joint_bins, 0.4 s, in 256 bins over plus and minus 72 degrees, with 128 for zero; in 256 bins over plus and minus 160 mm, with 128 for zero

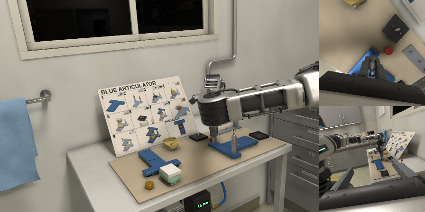R joints 22 26 8 124 -69 89 -37, 342 -116 270, 0 99 -15, 100 1 6, 110. L joints 67 64 -67 103 -100 94 71, 431 323 72, 0 0 -100, 56 -83 0, 17. Torso joints 442. Base. Camera -372 860 474, 90 -34 -28, -38 -92 -8

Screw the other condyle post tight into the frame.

128 128 128 128 128 128 128 255 129 129 127 129 128 127 41 0 128 128 128 128
